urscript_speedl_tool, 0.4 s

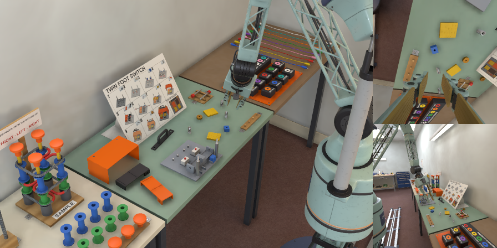R 229 1286 1928, -4 86 51, -92 -23 31, 38. Base. Camera 1443, 1 59 81, 100 -1 0

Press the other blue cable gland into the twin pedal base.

speedl(in_tool([0.070, 0.005, 0.057, -0.03, -0.11, -0.67]), a=5)
rq_move(199)
set_base([0.000, 0.000, 0.000])
